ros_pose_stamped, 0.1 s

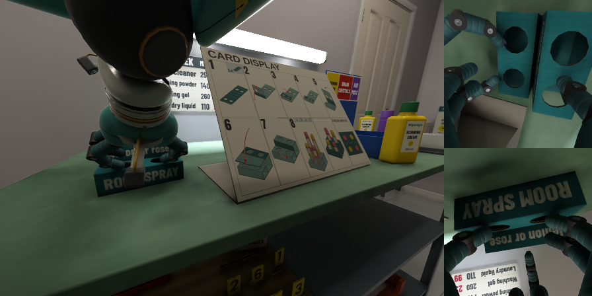R 403 252 56, 53 59 -61, -67 73 12, 58, tips 0 -38 137, 12 38 139, -12 38 138. L 435 289 115, -14 -16 -98, 64 74 -22, 93, tips 0 55 146, 12 -55 147, -12 -54 147. Base. Head 17 11. Camera 185 27 134, 94 29 -20, 30 -96 0
right_pose: {position: {x: 0.4029, y: 0.2518, z: 0.0565}, orientation: {x: -0.300, y: 0.844, z: 0.211, w: 0.391}}
right_gripper: {position: 0.0584}
right_thumb: {thumb_x: 0.0000, thumb_y: -0.0378, thumb_z: 0.1366}
right_index: {index_x: 0.0115, index_y: 0.0377, index_z: 0.1386}
right_middle: {middle_x: -0.0115, middle_y: 0.0378, middle_z: 0.1380}
left_pose: {position: {x: 0.4350, y: 0.2891, z: 0.1151}, orientation: {x: -0.345, y: -0.932, z: 0.101, w: 0.039}}
left_gripper: {position: 0.0927}
left_thumb: {thumb_x: 0.0000, thumb_y: 0.0553, thumb_z: 0.1458}
left_index: {index_x: 0.0115, index_y: -0.0545, index_z: 0.1465}
left_middle: {middle_x: -0.0115, middle_y: -0.0544, middle_z: 0.1466}
base: {forward: 0.0000, left: 0.0000, turn_left: 0.000}
head: {pan: 0.300, tilt: 0.200}

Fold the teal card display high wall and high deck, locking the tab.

right_pose: {position: {x: 0.4028, y: 0.2519, z: 0.0437}, orientation: {x: -0.300, y: 0.848, z: 0.211, w: 0.382}}
right_gripper: {position: 0.0639}
right_thumb: {thumb_x: 0.0000, thumb_y: -0.0423, thumb_z: 0.1385}
right_index: {index_x: 0.0115, index_y: 0.0381, index_z: 0.1400}
right_middle: {middle_x: -0.0115, middle_y: 0.0378, middle_z: 0.1379}
left_pose: {position: {x: 0.4358, y: 0.2899, z: 0.0992}, orientation: {x: -0.345, y: -0.932, z: 0.102, w: 0.039}}
left_gripper: {position: 0.0932}
left_thumb: {thumb_x: 0.0000, thumb_y: 0.0551, thumb_z: 0.1457}
left_index: {index_x: 0.0115, index_y: -0.0542, index_z: 0.1466}
left_middle: {middle_x: -0.0115, middle_y: -0.0541, middle_z: 0.1464}
base: {forward: 0.0001, left: 0.0001, turn_left: 0.000}
